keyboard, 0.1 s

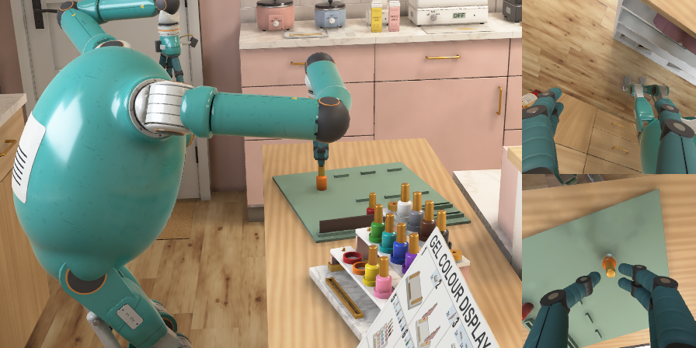R 126 653 1898, 0 100 6, 6 -6 100, 24, tips 0 -21 146, 12 21 147, -12 20 147. L -273 532 2223, 0 100 0, 42 0 -91, 126, tips 0 75 145, 12 -74 147, -12 -74 147. Base. Camera 750, -1 34 94, 100 4 0

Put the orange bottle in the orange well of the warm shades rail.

R> f4 x10 thumb 0 2 0 index 0 -1 0 middle 0 -2 0
